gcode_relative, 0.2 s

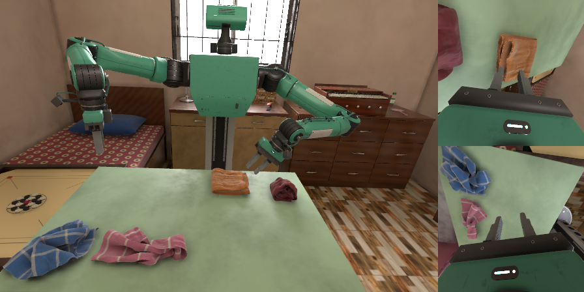R 625 -390 1006, 1 0 -100, -94 -35 -1, 40. L 475 123 865, 0 -61 -79, -2 -79 61, 32. Base. Camera 1306 -35 1320, -92 2 -40, 0 100 4

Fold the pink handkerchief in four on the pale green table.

T1 G91 G1 X-0.1 Y0.4 Z0.3 A0.0 B0.0 C0.0 S40.8
T2 G91 G1 X6.8 Y2.2 Z22.2 A5.4 B-1.4 C-2.6 S31.9
